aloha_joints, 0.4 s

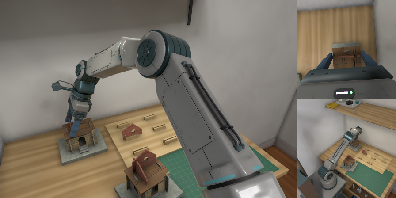R joints 5 56 27 67 4 56 -83, 698 198 111, -1 43 -90, 100 2 0, 91. Torso joints 529. Base. Camera 23 202 592, 77 -38 -51, -43 -90 1
[0.087, 0.975, 0.470, 1.176, 0.065, 0.971, -1.449, 0.83, 0.529, 0.000, 0.000, 0.000]

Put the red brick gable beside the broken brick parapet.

[0.103, 0.949, 0.474, 1.181, 0.070, 0.993, -1.448, 0.83, 0.529, 0.000, 0.000, 0.000]
